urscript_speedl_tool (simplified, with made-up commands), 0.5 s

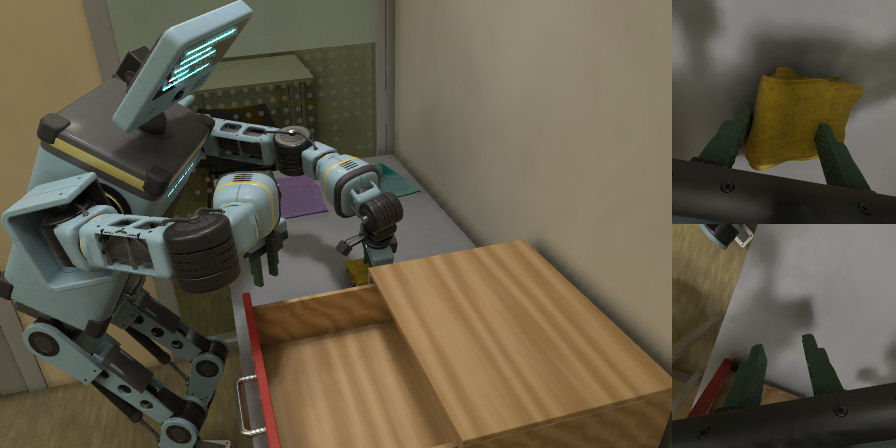R -182 685 990, -1 100 1, 59 0 81, 36. L 50 757 1094, -8 94 33, -22 -34 91, 64. Base. Camera 793, -2 50 87, 100 5 0

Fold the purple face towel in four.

right: speedl(in_tool([0.000, 0.000, 0.000, 0.00, 0.00, 0.00]), a=5)
right: rq_move(171)
left: speedl(in_tool([0.001, -0.004, -0.009, 0.00, 0.00, 0.00]), a=5)
left: rq_move(107)
set_base([0.000, 0.000, 0.000])
